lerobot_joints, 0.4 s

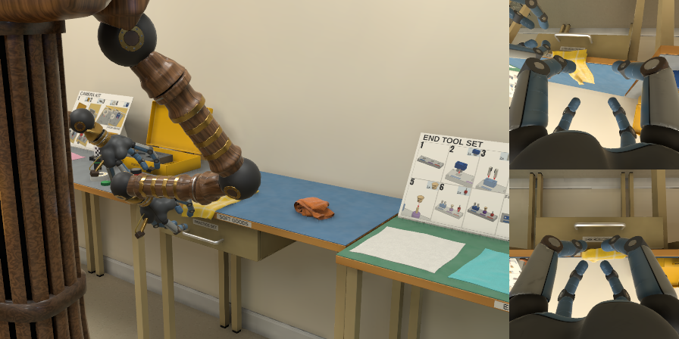R joints 50 40 -127 110 -22 -93 56, 583 -100 138, 77 -25 -59, 62 54 57, 44, tips 0 -32 179, 32 0 179, 0 32 179, -32 0 179. L joints 61 62 -113 117 36 -45 2, 655 77 252, 49 -48 -73, -17 76 -62, 96, tips 0 58 179, 57 0 179, 0 -58 179, -58 0 179. Torso joints 431. Base. Camera -1070 -949 795, 91 32 -26, 34 -94 0
{"right_j1.pos": 50.4, "right_j2.pos": 40.2, "right_j3.pos": -127.4, "right_j4.pos": 109.8, "right_j5.pos": -22.2, "right_j6.pos": -93.4, "right_j7.pos": 55.5, "right_grip.pos": 22, "right_thumb_x.pos": 0.0, "right_thumb_y.pos": -31.7, "right_thumb_z.pos": 179.0, "right_index_x.pos": 32.0, "right_index_y.pos": -0.1, "right_index_z.pos": 178.9, "right_middle_x.pos": -0.2, "right_middle_y.pos": 31.8, "right_middle_z.pos": 178.9, "right_ring_x.pos": -31.8, "right_ring_y.pos": 0.0, "right_ring_z.pos": 178.9, "left_j1.pos": 61.5, "left_j2.pos": 61.6, "left_j3.pos": -112.6, "left_j4.pos": 117.3, "left_j5.pos": 36.5, "left_j6.pos": -44.7, "left_j7.pos": 1.8, "left_grip.pos": 49, "left_thumb_x.pos": 0.0, "left_thumb_y.pos": 57.5, "left_thumb_z.pos": 178.8, "left_index_x.pos": 57.5, "left_index_y.pos": 0.2, "left_index_z.pos": 178.7, "left_middle_x.pos": -0.3, "left_middle_y.pos": -57.8, "left_middle_z.pos": 178.6, "left_ring_x.pos": -57.7, "left_ring_y.pos": 0.3, "left_ring_z.pos": 178.8, "t1.pos": 430.9, "forward.pos": 0.0, "left.pos": 0.0, "turn_left.pos": 0.0}

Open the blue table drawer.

{"right_j1.pos": 49.9, "right_j2.pos": 39.9, "right_j3.pos": -127.5, "right_j4.pos": 106.3, "right_j5.pos": -23.5, "right_j6.pos": -91.0, "right_j7.pos": 57.1, "right_grip.pos": 23, "right_thumb_x.pos": 0.0, "right_thumb_y.pos": -31.7, "right_thumb_z.pos": 179.0, "right_index_x.pos": 32.1, "right_index_y.pos": -0.1, "right_index_z.pos": 179.3, "right_middle_x.pos": -0.2, "right_middle_y.pos": 32.2, "right_middle_z.pos": 179.3, "right_ring_x.pos": -31.4, "right_ring_y.pos": 0.0, "right_ring_z.pos": 179.3, "left_j1.pos": 61.4, "left_j2.pos": 61.6, "left_j3.pos": -112.6, "left_j4.pos": 117.2, "left_j5.pos": 36.5, "left_j6.pos": -44.8, "left_j7.pos": 1.8, "left_grip.pos": 49, "left_thumb_x.pos": 0.0, "left_thumb_y.pos": 57.6, "left_thumb_z.pos": 178.9, "left_index_x.pos": 57.9, "left_index_y.pos": 0.2, "left_index_z.pos": 178.7, "left_middle_x.pos": -0.3, "left_middle_y.pos": -58.2, "left_middle_z.pos": 178.6, "left_ring_x.pos": -58.1, "left_ring_y.pos": 0.3, "left_ring_z.pos": 178.8, "t1.pos": 430.9, "forward.pos": 0.0, "left.pos": 0.0, "turn_left.pos": 0.0}
